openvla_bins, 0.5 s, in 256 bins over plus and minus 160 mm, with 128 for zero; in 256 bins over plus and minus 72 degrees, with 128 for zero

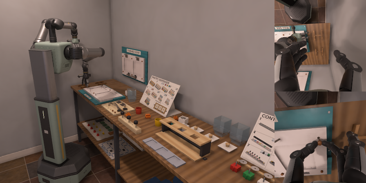R -597 -74 2495, -1 94 33, -55 -28 79, 9, tips 0 -15 145, 23 78 145, 0 11 146, -23 78 145. L -733 -486 2524, 0 95 31, -45 -28 85, 76, tips 0 48 145, 23 -46 147, 0 -46 146, -23 -46 147. Base. Camera 1619, 0 -95 -32

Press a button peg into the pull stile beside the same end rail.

129 128 127 128 128 128 0 128 128 128 128 128 128 128 128 128 128 128 128 128 128 128 128 128 128 155 128 128 128 128 128 128 128 128 128 128 128 128 128 128 128
